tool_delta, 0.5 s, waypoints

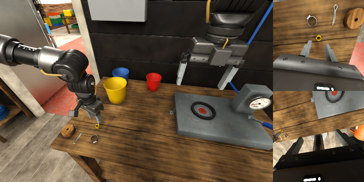R 191 197 276, 0 100 0, 98 0 -19, 110. L -200 449 335, 0 100 0, -86 0 51, 46. Camera 518, 0 64 77, 100 0 0

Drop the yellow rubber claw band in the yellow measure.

R500500500 L505500556501501501500
